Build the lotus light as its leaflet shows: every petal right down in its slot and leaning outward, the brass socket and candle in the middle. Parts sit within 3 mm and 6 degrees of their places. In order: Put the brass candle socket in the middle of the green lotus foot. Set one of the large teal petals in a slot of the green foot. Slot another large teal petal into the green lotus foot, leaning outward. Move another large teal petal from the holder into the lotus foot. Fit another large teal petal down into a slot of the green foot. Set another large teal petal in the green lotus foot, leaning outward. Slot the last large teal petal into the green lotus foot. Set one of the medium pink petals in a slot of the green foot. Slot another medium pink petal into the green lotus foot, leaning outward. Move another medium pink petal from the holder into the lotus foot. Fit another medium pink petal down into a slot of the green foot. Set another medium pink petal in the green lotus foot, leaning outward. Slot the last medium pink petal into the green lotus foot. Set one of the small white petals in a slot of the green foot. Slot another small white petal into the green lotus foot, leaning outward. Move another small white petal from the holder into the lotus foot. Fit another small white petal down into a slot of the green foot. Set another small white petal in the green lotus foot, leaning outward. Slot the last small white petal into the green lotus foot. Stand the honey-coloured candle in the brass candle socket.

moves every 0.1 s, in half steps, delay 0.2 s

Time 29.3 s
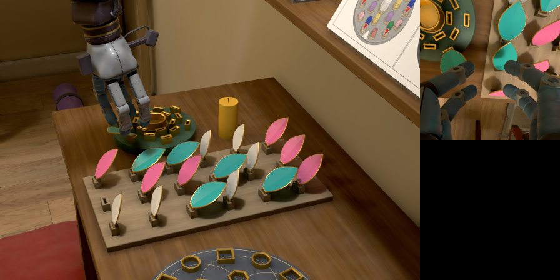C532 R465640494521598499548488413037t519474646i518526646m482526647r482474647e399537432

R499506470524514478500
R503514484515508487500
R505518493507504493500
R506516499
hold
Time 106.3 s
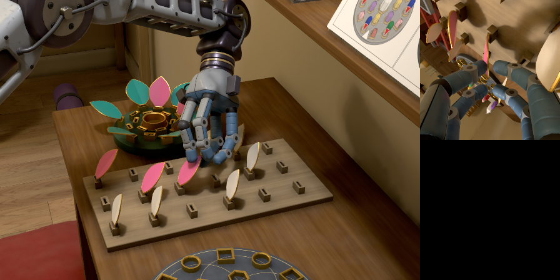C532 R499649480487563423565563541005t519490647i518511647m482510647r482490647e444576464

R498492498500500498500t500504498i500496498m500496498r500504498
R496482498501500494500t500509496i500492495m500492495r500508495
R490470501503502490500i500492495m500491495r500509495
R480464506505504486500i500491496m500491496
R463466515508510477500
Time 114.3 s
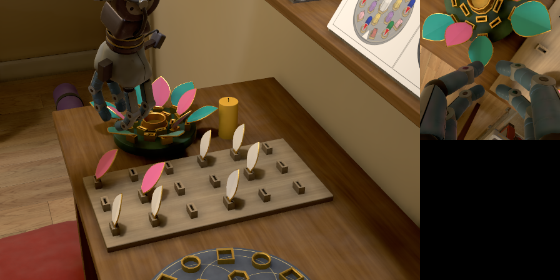C532 R462640499486597520578524442014t518485647i518515646m482515646r482484646e411535429

R536510471456420520500
R537508467456422528500
R539508464459426536500
R543508464462432544500
R543508466466442547500
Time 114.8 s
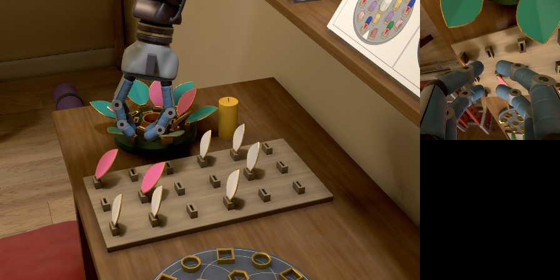C532 R472642488482592465597522510014t518485647i518515646m482515646r482484646e424547446

R542508470474454542500
R536508479481468534500
R529508487488482521500
R518508494
R508502497
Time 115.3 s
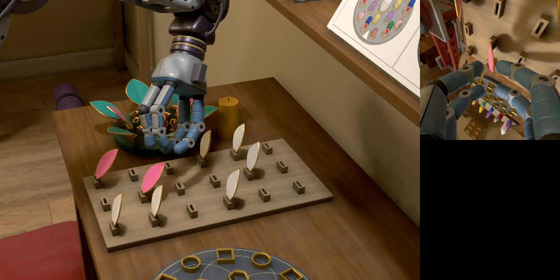C532 R483643480477571433569560540014t518485647i518515646m482515646r482484646e436563458

hold
R500500500
hold
R500504498
R497508494
R495514486
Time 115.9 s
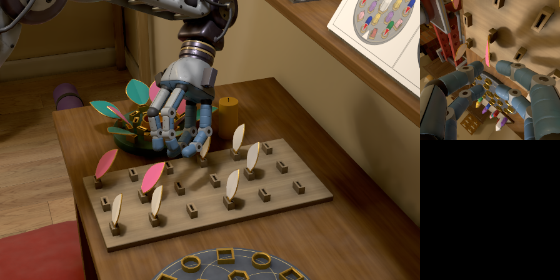C532 R486644479476568431565564541014t518485647i518515646m482515646r482484646e439566459

R492520479
R492522479
R494518482500498500500
R497512490
R498504496
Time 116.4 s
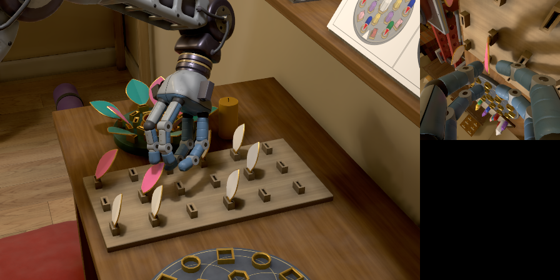C532 R484649474476568431565564541014t518485647i518515646m482515646r482484646e438564458

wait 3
Rt500504500i500497500m500497500r500503500
Rt500505500i500495500m500496500r500504500
Rt500505500m500496500r500504500
Rt500505500i500495500m500496500r500504500
Rt500505500i500495500m500496500r500504500
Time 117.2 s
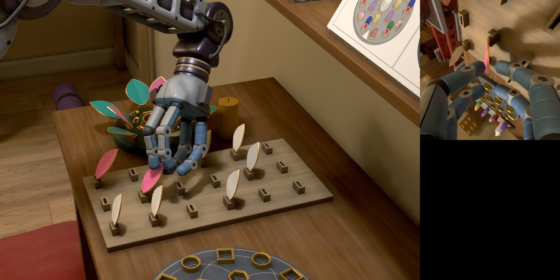C532 R484649473477568431565564541009t518488647i518513646m482513646r482486646e438563457

Rt500505500i500495500m500496500r500504500
Rt500500499i500495500m500496500r500504500
Ri500499500m500496500r500504500
Rt500504499i500497499m500499500r500501500
Rt500509497i500493497m500494497r500506497
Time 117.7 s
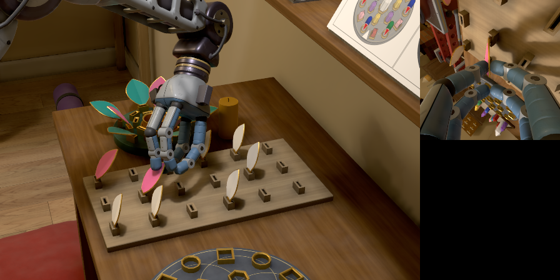C532 R484649474477568431565564541000t518491647i518507647m482507646r482492646e438563457

Rt500511496i500490495m500491495r500509495
hold
R500496500i500490495
R498488498500500496500
R496474498501502494500
R492464501505504490500t500508497
R486464505509512485500
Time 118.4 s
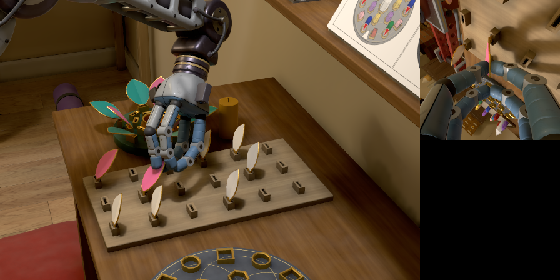C532 R484648473478569431566563541000t518494647i518507647m482506646r482494645e437563457

R477468510514524481500
R472474519520538474500
R468478525527554469500
R469482531530566473500
R471484535530574479500
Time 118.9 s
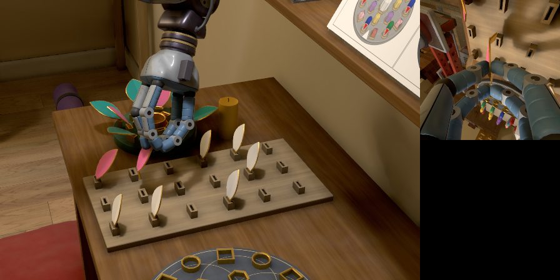C532 R478640477478580445584545531000t518494647i518507647m482506646r482494645e431553450

R475488538529580489500
R482488542528582498500
R488492541525582506500
R492494543519584512500
R494498543516584521500
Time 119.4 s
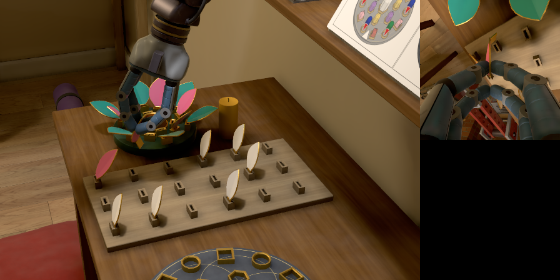C532 R471636488465593488592532476000t518494647i518507647m482506646r482494645e425544439

R496500543514580527500
R498504540511576531500
R501506536507570536500
R503512532505560536500
R502520524505546532500
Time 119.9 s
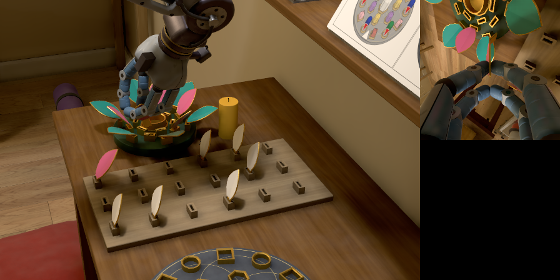C532 R469636500451583529545552427000t518494647i518507647m482506646r482494645e428544433

R501526516502530522500
R501526508501516512500
R498520504501506506500
R500510502
R500502500
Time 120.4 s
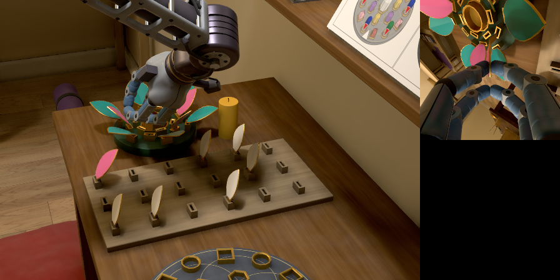C532 R469641505447571546509558419000t518494647i518507647m482506646r482494645e433547433

hold
hold
R500500500502502500500
R500500500504504502500
R500502500504504502500
R500502500504502502500
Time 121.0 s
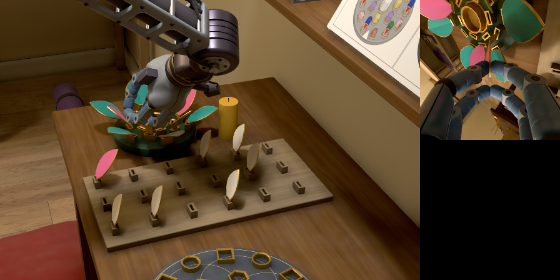C532 R469642506447571547508559420000t518494647i518507647m482506645r482494645e434547433

R500506500
R500510500
R500514500
R500516500
R500516500
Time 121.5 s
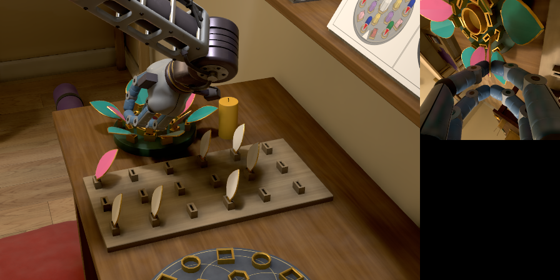C532 R469643506447569549506561421000t518494647i518507647m482506646r482494645e435547433

R500514500
hold
R500504500
hold
hold
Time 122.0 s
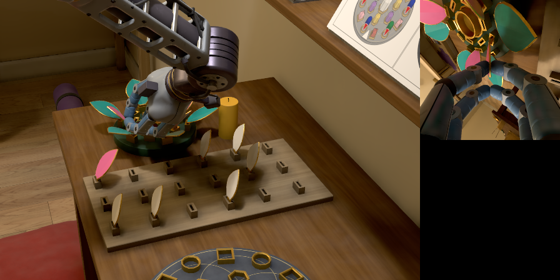C532 R469647506447569549506561421000t518494647i518507647m482506646r482494645e436548434

Rt500505497i500491496m500494497r500506497
Rt500502499i500497499m500498499r500502499
Rt500499500i500501500m500501500r500499500
hold
Rt500499500i500501500m500501500r500499500
Ri500501500m500501500r500499500
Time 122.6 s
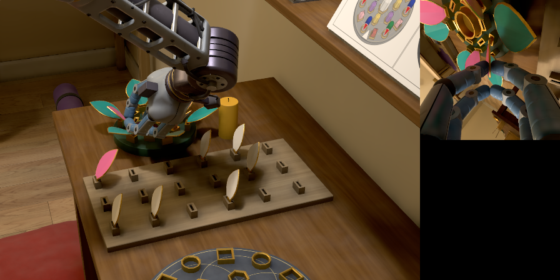C532 R469647506447569549506561421000t518493647i518509647m482507646r482493646e436548434

Rt500497500i500503500m500503500r500497500
Rt500493499i500506499m500507500r500493500
Rt500493500i500506500m500507501r500493501
Rt500495500i500504500
Rt500498500
hold
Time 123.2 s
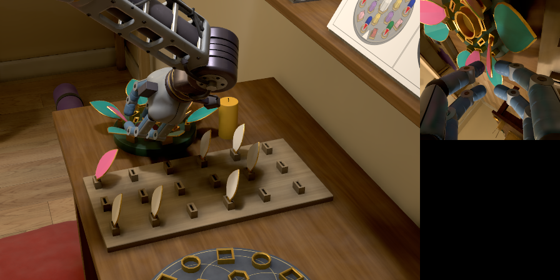C532 R469647506447569549506561421013t518485647i518514647m482514646r482486646e436548434

R502498498
R505492493
R511486489
R519476482500500498500
R522470478500496496500
R514472479499486488500
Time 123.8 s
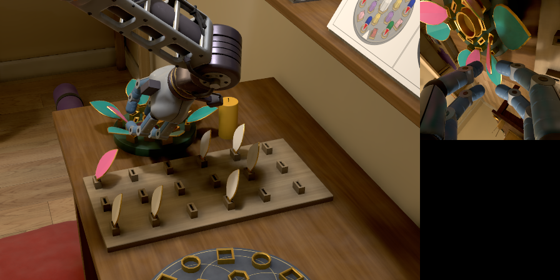C532 R471645504447569549506561421015t518484647i518515647m482515647r482485647e436548433

R506478481498474480500
R496480482495456470500
R490484483493442464500
R486486483493432464500
R486488483489424467500
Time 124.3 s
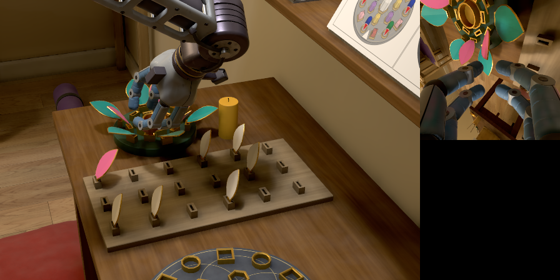C532 R473638498450579535536556425015t518484647i518515647m482515647r482485647e433546431

R484490483487420471500
R485490485484418479500
R485494487481416488500
R485500491479416494500
R486504495476416502500
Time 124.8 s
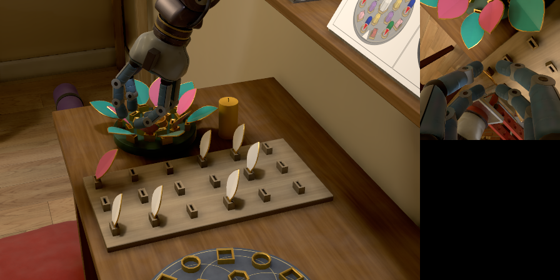C532 R470636492461592494588535468015t518484647i518515647m482515647r482485647e426544437

R488508501473418508500
R489516507471424515500
R489522507470430519500
R490528503474444518500
R490528497477458516500
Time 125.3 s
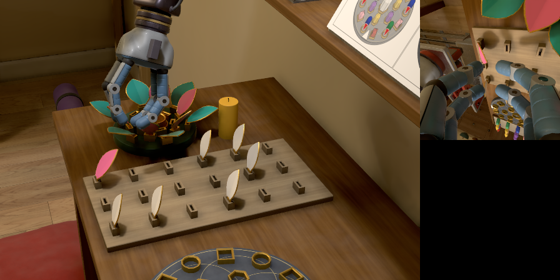C532 R467638491476584451587541528015t518484647i518515647m482515647r482485647e425550451

R491524491485476511500
R493520489493488507500
R495510492
R498504498
hold
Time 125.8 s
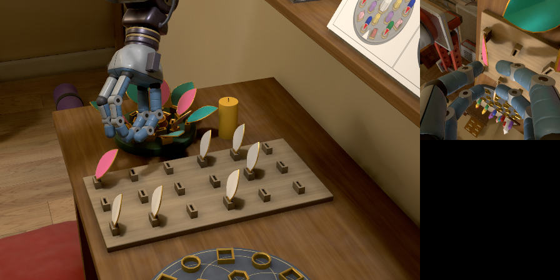C532 R465644489484573434572555543015t518484647i518515647m482515647r482485647e424557460

hold
R500506496498500502500
R497512490497500506500
R496520482495500512500
R496524476495502516500
R496522480497502514500
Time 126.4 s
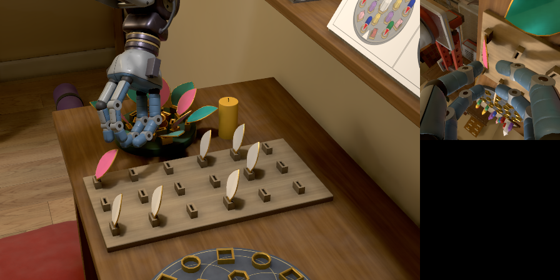C532 R465645488483572433571557542015t518484647i518515647m482515647r482485647e425557461

R495516486
hold
R500502498
hold
hold
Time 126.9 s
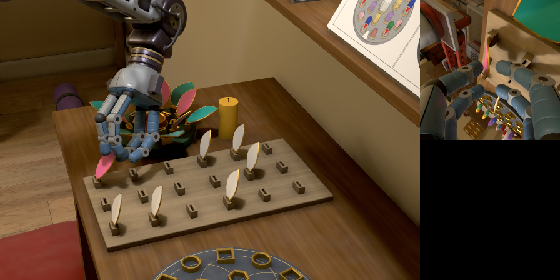C532 R463649483476569431566564541015t518484647i518515647m482515647r482485647e428559461

Rt500502500i500498500m500498500r500502500
Rt500506500i500495500m500495500r500505500
Ri500495500m500495500r500505500
Rt500506500i500495500m500495500r500505500
Rt500506500i500495500m500495500r500505500
Rt500506500i500495500m500495500r500505500
Rt500502500i500497500m500497500r500503500
R498492500500500498500t500504497i500495497m500495497r500505497
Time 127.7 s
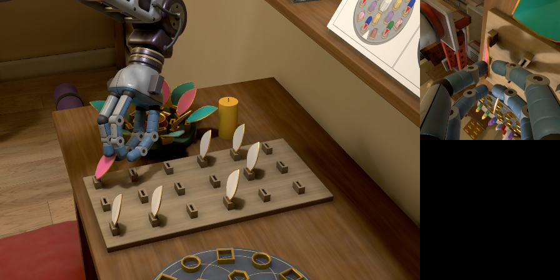C532 R463649483476569431566564541002t518492647i518509647m482509647r482491647e428559461

R498482500502500496500t500508496i500490495m500491495r500509495
R496470500503498494500
R494462503506494495500m500491496r500509496
R497458514512482499500
R502458528520470502500
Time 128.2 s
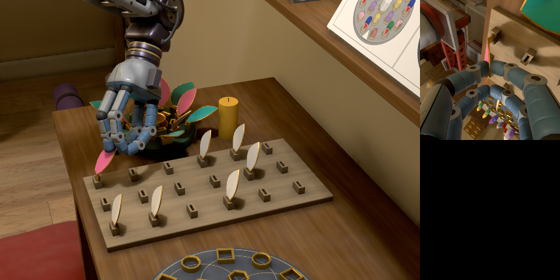C532 R463646483478570432567561542000t518494647i518507646m482506646r482494646e426557459

R506460542526454504500
R507460552528442504500
R505462560528432502500
R506464564526428500500
R504470566520424496500
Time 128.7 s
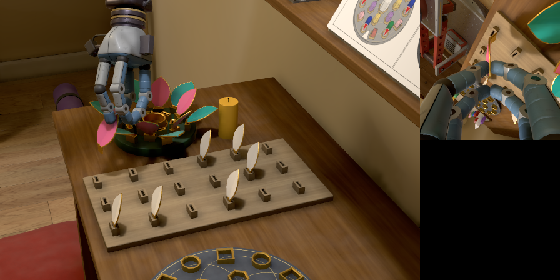C532 R464636492497582442547552571000t518494647i518507646m482506646r482494646e417549454

R502476568515424493500
R498482570511422489500
R494488573507422485500
R490498573503424484500
R486506573500424482500
